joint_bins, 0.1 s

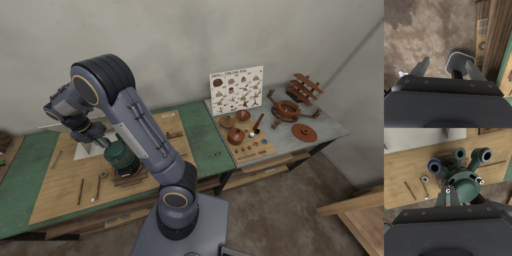R joints -6 30 -20 89 -13 69 61, 459 -309 239, -17 0 -99, -90 -42 15, 9. L joints -34 32 -77 86 16 73 -26, 436 400 324, 0 -1 -100, 26 -96 1, 92. Torso joints 565. Base. Head -76 52. Camera -9 -74 792, 14 -60 -78, -97 -24 0

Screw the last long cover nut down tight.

121 130 119 128 133 128 166 0 128 128 128 128 128 128 128 214 128 128 128 128 128 128
